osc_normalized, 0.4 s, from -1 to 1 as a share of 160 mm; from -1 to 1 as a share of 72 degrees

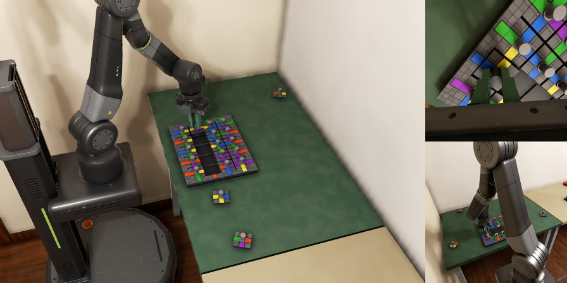R 417 83 39, 7 -8 -99, 72 -69 10, 14. Base. Camera 143 -1078 1079, 20 70 -69, 96 -28 0

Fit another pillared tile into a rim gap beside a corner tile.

[-0.010, 0.005, -0.028, 0.036, 0.042, 0.000, 0.83, 0.000, 0.000, 0.000]
